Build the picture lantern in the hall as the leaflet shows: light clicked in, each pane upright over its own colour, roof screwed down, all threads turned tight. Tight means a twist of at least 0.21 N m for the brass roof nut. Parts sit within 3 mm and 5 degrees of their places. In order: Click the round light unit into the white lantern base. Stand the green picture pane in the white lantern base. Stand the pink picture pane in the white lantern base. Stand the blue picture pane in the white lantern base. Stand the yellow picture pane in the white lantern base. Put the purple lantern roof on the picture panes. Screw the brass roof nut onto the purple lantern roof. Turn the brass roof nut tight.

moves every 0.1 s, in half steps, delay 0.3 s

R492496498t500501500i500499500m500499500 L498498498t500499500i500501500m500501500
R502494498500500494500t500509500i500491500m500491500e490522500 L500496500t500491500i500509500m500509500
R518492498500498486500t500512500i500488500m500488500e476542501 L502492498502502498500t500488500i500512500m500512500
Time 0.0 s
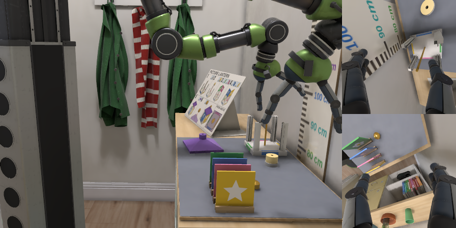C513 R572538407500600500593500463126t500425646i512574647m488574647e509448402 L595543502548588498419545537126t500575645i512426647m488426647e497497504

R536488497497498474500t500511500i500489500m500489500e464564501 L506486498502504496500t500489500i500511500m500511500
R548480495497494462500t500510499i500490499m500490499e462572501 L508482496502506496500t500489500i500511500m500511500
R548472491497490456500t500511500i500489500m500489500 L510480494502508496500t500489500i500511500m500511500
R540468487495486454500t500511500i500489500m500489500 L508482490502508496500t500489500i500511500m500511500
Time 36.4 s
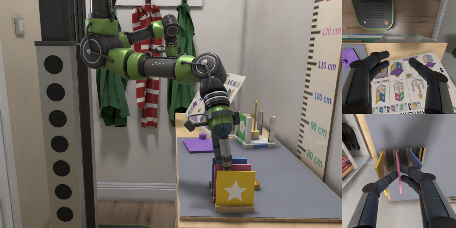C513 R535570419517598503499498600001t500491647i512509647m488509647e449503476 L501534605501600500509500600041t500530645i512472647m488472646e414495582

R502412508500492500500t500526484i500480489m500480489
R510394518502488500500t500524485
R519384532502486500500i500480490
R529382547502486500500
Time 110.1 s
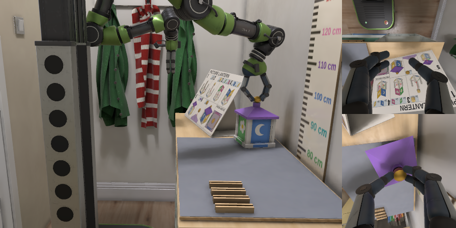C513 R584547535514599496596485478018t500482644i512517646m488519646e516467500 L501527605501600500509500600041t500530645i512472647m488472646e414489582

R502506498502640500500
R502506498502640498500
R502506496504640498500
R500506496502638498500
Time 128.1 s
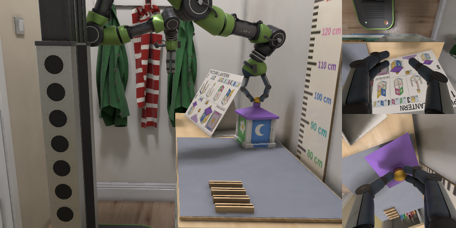C513 R584548535513599495594486468018t500482644i512517645m488519646e516467500 L501527605501600500509500600041t500530645i512472647m488472646e414489582

R498508496502574502500
R496508496502570502500
R496508496502554500500i500483494
R496508496500532500500
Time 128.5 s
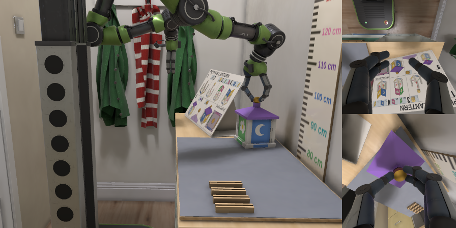C513 R584548535510599490571486431018t500482644i512517645m488519646e513471497 L501527605501600500509500600041t500530645i512472647m488472646e414489582

hold
hold
hold
R494502494t500517493i500487495m500484494
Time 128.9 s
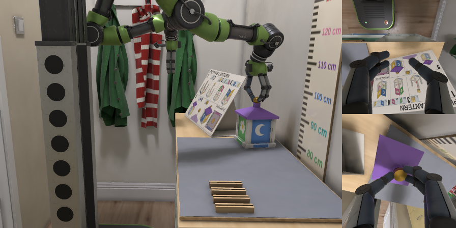C513 R584548535508599488554486417018t500482644i512517645m488519646e510474496 L501527605501600500509500600041t500530645i512472647m488472646e414489582

R494500494t500506498i500495499m500494499
Rt500499500i500501500m500501500
R496496496t500498500i500502500m500502500
R494478498t500497500i500503500m500503500
R494454498t500497500i500503500m500504500
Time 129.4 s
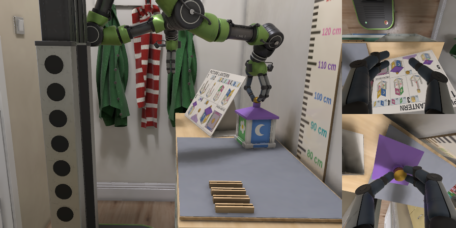C513 R584547535508599488553486417020t500481644i512517645m488520646e510474496 L501527605501600500509500600041t500530645i512472647m488472646e414489582

R488436494t500488500i500513500m500511500
R476430489t500489501
R449438475t500491501
R425448464t500496501i500504500m500504500
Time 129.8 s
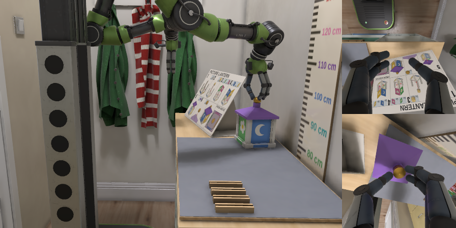C513 R584543534507599488553486416028t500477644i512521646m488523646e508476495 L501527605501600500509500600041t500530645i512472647m488472646e414489582

R409468458i500501501
R407482456
R419498462
R433506468
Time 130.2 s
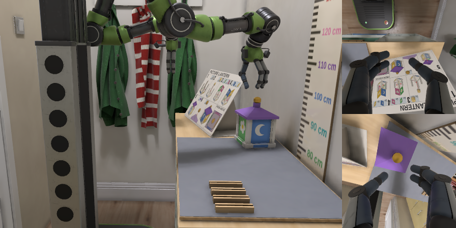C513 R575532530508599488553486416048t500467645i512533646m488532646e497484491 L501527605501600500509500600041t500530645i512472647m488472646e414489582

R453512477
R472514487
R486510494
hold
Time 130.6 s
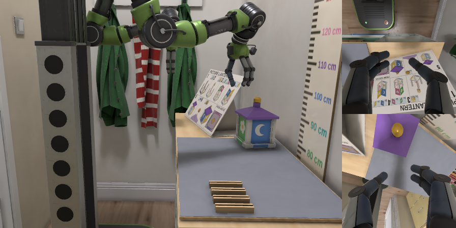C513 R561532524508599488553486416049t500466645i512533647m488533646e486490486 L501527605501600500509500600041t500530645i512472647m488472646e414489582

R496500498
hold
hold
hold
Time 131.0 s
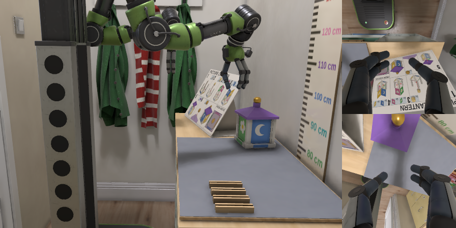C513 R559534523507599488553486416049t500466645i512533647m488533646e484491485 L501527605501600500509500600041t500530645i512472647m488472646e414489582

hold
hold
hold
hold
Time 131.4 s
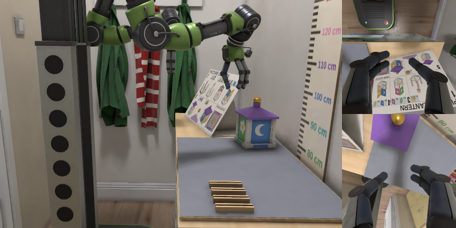C513 R559534523507599488553486416049t500466645i512533647m488533646e484491485 L501527605501600500509500600041t500530645i512472647m488472646e414489582

hold
hold
hold
hold
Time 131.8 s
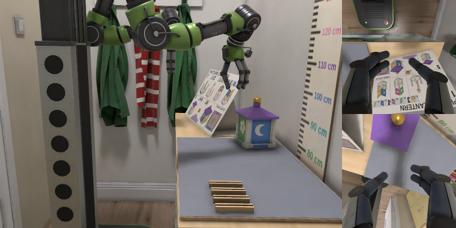C513 R559534523507599488553486416049t500466645i512533647m488533646e484491485 L501527605501600500509500600041t500530645i512472647m488472646e414489582

done
